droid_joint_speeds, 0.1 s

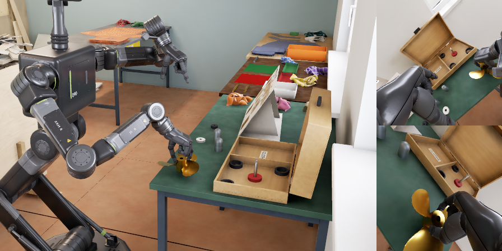R joints 47 19 -50 102 27 -84 33, 510 -32 865, 0 0 -100, 93 36 0, 19, tips 19 25 124, 19 72 126, 6 45 62, -10 43 56, -22 42 51. L joints 87 46 -50 124 73 -104 57, 420 166 1121, 0 -1 -100, -98 18 0, 71, tips 15 12 123, 15 -104 124, 6 -44 74, -10 -40 66, -21 -39 59. Torso joints 282. Base. Camera 928 -1410 1556, -26 90 -36, 96 28 2

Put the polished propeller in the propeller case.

[-0.11, 0.10, -0.01, 0.28, -0.01, -0.09, 0.05, 0.96, 0.000, 0.000, 0.000, 0.000, 0.000, 0.000, 0.000, 0.000, 0.000, 0.000, 0.000, 0.000, 0.000, 0.000, 0.000, -0.01, 0.01, 0.00, -0.01, 0.00, 0.02, -0.02, 0.26, 0.000, 0.000, 0.000, 0.000, 0.000, 0.000, 0.000, 0.000, 0.000, 0.000, 0.000, 0.000, 0.000, 0.000, 0.000, 0.000, 0.072, 0.037, -0.02]
